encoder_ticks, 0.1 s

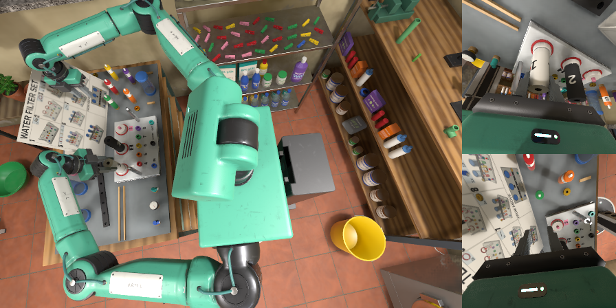R joints 105 59 -102 87 -83 92 -60, 628 -439 1127, 0 -1 -100, -100 6 0, 35. L joints 81 -3 -84 62 -71 92 88, 548 -161 1031, -46 -20 -87, 38 -92 1, 37. Torso joints 715. Base. Camera 73 113 1836, -2 -31 -95, -99 10 -1
3240,2724,891,3038,1100,3090,1367,35,2965,2014,1089,2759,1237,3091,3050,37,715,0,0,2048

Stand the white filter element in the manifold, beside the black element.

3240,2724,891,3038,1100,3090,1366,35,2965,2014,1089,2759,1237,3092,3051,52,715,0,0,2048
